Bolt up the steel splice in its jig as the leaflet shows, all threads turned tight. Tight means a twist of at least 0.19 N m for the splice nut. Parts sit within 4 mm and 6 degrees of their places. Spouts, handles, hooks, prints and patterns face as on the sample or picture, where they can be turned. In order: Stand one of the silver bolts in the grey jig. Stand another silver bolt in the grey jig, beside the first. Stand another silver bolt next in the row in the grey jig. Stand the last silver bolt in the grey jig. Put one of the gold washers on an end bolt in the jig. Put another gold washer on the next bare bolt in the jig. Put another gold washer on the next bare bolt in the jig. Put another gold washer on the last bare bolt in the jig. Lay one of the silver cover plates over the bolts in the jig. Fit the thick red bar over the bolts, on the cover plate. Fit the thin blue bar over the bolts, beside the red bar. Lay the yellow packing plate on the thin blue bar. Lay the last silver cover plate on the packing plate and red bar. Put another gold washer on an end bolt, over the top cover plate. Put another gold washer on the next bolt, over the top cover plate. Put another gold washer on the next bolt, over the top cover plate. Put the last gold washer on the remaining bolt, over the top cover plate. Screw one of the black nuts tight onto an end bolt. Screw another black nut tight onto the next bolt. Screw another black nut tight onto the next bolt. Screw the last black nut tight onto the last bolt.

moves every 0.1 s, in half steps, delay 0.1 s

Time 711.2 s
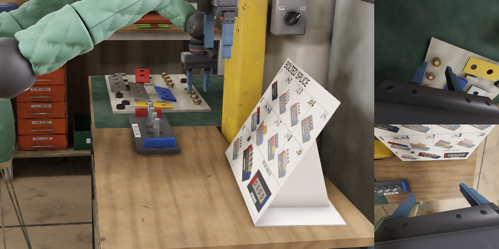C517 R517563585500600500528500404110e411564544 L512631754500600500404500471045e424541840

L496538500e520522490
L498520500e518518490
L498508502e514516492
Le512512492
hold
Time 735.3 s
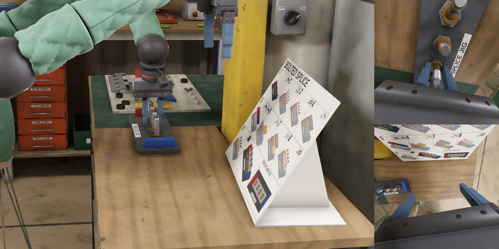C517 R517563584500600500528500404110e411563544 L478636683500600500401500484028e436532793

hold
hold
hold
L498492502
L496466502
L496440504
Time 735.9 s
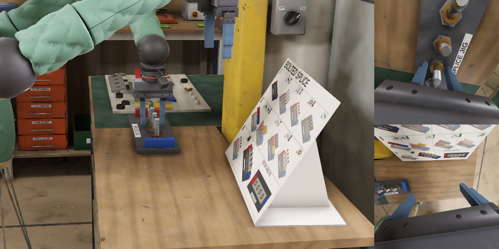C517 R517563584500600500528500404110e412563544 L478636683500600500401500484042e436533793

L500420516
L507416534500498500503e480480524
L515442568500496500500e481488546
L520478596500496500500e487506566
L526498614500496500500e489516578
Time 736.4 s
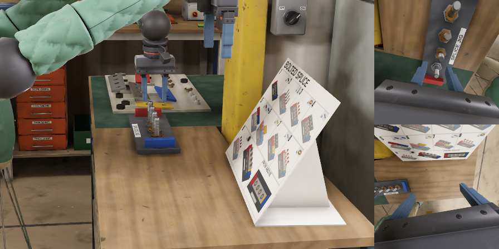C517 R517563584500600500528500404110e412564544 L479620690500600500402500483045e430526801

L526502614500494500500e489518576
L524500610500494500500e487518572
L522500610500496500500e485520570
L522502610500496500500e485522568
L524502610500494500500e483522566
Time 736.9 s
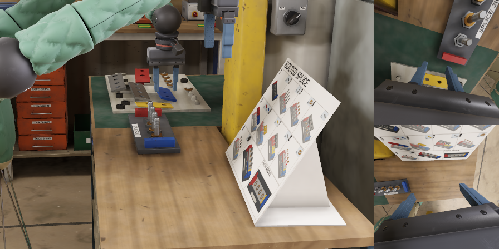C517 R517563585500600500528500404110e411564544 L487620720500600500402500478045e423528825

L526502614500494500500e481522564
L524502612502496500500
L526500614502496500500
L526500614500494500500
L524502614500494500500e479526554
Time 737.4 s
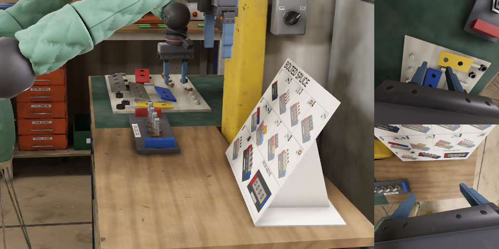C517 R517563585500600500528500404110e411564544 L494621749500600500403500474045e416533844

L524502612500494500500e479522548
L524500608e481524544
L524500610502496498500e481528542
L524502610502494498500e483528540
L522506604e487528534
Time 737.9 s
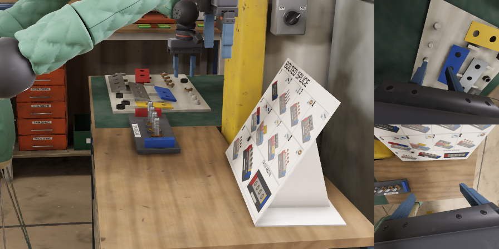C517 R517563584500600500528500404110e411564544 L501622778500600500405500470045e407538859

L515512576500498500500e498524520
L507518544500498500500
L502512518
hold
hold
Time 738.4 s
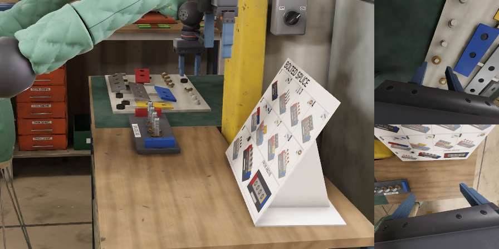C517 R517563584500600500528500404110e411564544 L505626795500600500406500467045e403543866

hold
L498516502
L498536502
L498550502
L498548502
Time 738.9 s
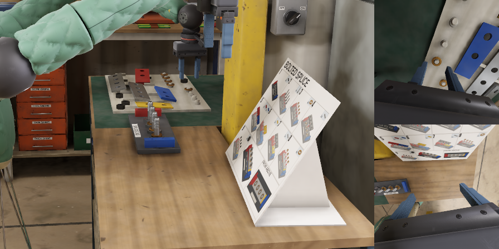C517 R517563585500600500528500404110e411564544 L505630795500600500406500467045e404544867

L496536500
L498520500
hold
hold
L496498502500500500460
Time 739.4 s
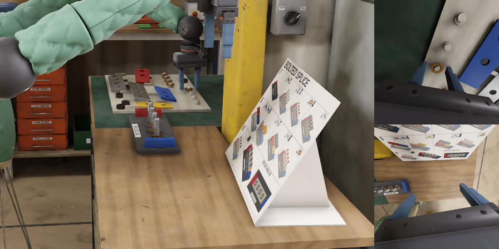C517 R517563584500600500528500404110e411564544 L505638795500600500406500467045e406548868

L496498502500500500460
L498498502500500500460
L498498500500500500490
L498498500500500500490
L498498500500500500490
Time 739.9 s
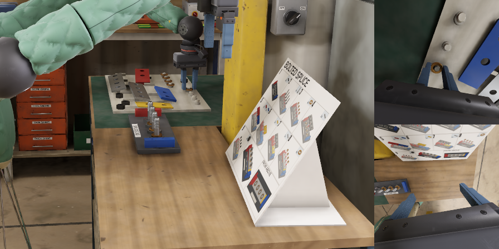C517 R517563585500600500528500404110e411564544 L505638795500600500406500467028e406548867

L498498502
Le510502492
hold
hold
hold
L496472498
